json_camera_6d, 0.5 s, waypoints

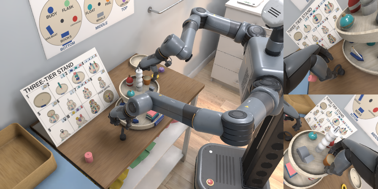R 26 -77 1239, -1 73 68, -98 -15 15, 43, tips 16 17 124, 26 77 125, 6 77 125, -13 40 66. L -88 131 1145, 0 73 68, 83 38 -40, 41, tips 16 -18 124, 26 -75 125, 6 -76 124, -13 -40 67. Base. Camera 970, 0 -74 -68
{"right": {"position": [0.026, -0.077, 1.239], "rotation": [-0.212, 0.664, -0.717, -0.977, -0.149, 0.152], "gripper": 0.043, "thumb": [0.016, 0.017, 0.124], "index": [0.026, 0.077, 0.125], "middle": [0.006, 0.077, 0.125], "ring": [-0.013, 0.040, 0.066]}, "left": {"position": [-0.088, 0.131, 1.145], "rotation": [0.552, -0.567, 0.611, 0.834, 0.378, -0.403], "gripper": 0.041, "thumb": [0.016, -0.018, 0.124], "index": [0.026, -0.075, 0.125], "middle": [0.006, -0.076, 0.124], "ring": [-0.013, -0.040, 0.067]}, "base": [0.000, 0.000, 0.000]}

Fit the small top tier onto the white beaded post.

{"right": {"position": [0.026, -0.109, 1.224], "rotation": [-0.220, 0.662, -0.716, -0.975, -0.160, 0.152], "gripper": 0.033, "thumb": [0.016, 0.022, 0.124], "index": [0.025, 0.071, 0.125], "middle": [0.006, 0.069, 0.124], "ring": [-0.013, 0.040, 0.067]}, "left": {"position": [-0.088, 0.131, 1.145], "rotation": [0.552, -0.567, 0.611, 0.834, 0.378, -0.403], "gripper": 0.041, "thumb": [0.016, -0.018, 0.124], "index": [0.026, -0.075, 0.125], "middle": [0.006, -0.076, 0.124], "ring": [-0.013, -0.040, 0.067]}, "base": [0.000, 0.000, 0.000]}
